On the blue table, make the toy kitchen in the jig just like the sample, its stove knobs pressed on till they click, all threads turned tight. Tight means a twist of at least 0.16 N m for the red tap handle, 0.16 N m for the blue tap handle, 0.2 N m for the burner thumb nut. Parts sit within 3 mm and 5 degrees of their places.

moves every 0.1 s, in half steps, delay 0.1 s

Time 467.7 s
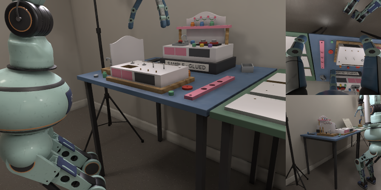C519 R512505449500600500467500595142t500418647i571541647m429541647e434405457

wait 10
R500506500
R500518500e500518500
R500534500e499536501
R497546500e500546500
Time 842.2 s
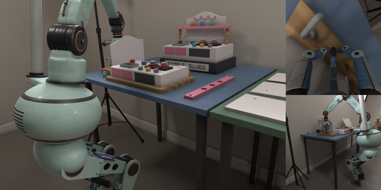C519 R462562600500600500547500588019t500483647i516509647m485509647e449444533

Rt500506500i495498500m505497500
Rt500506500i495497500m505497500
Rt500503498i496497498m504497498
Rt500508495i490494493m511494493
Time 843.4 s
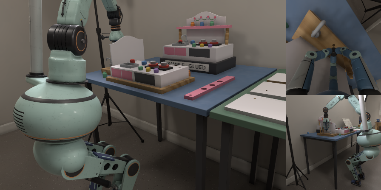C519 R459548599500600500553500585010t500488646i512507646m488507647e448440528

R459380488500530500500
R469382474499532501500
R484390455499532501500
R512422427499530501500
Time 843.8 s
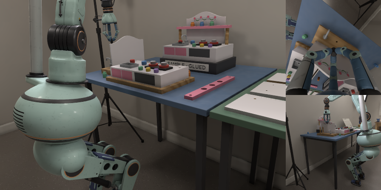C519 R452522595500600501571499571010t500488646i512507646m489507647e443431515

R537456401499526501500
R555482391499522501500
R562496387497520500500
R563508388497518500500
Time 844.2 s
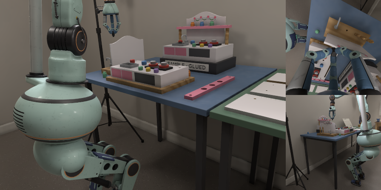C519 R460514574500600501583500556010t500488646i512507646m489507647e441424495

R562516390497520500500
R557536391499522499500
R552558396499522499500
R542580410497524500500
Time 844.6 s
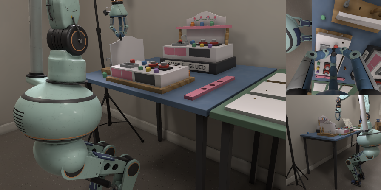C519 R473519550499600501591500542010t500488646i512507646m489507647e436421480

R533592424497524500500
R526590433499522499500
R520578444499520499500
R515562460499514499500
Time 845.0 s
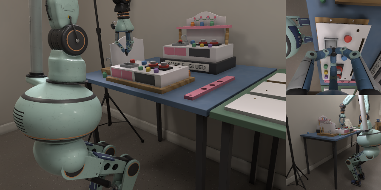C519 R479538534499600501596501526010t500488646i512507646m489507647e434421481

R511544476499508499500
R505528490
R500520497
R499512499
